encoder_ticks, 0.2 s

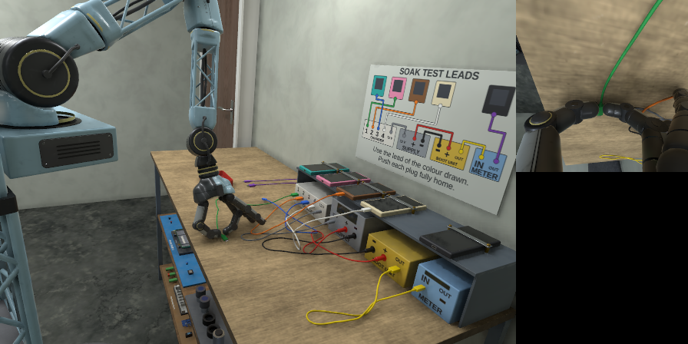R joints -4 53 -20 139 21 -15 -11, 429 -199 6, 2 -36 -93, 96 -26 12, 5, tips 0 -17 157, 30 119 161, 0 11 160, -30 119 162. Torso joints 622. Base. Camera -140 -821 489, 71 63 -32, 68 -73 7
1998,2653,1826,3632,2285,1872,1923,5,0,-17,157,30,119,161,0,11,160,-30,119,162,622,0,0,2048

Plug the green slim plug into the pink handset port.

1992,2652,1825,3633,2289,1873,1925,0,0,-14,155,30,111,167,0,4,156,-30,111,168,622,0,0,2048
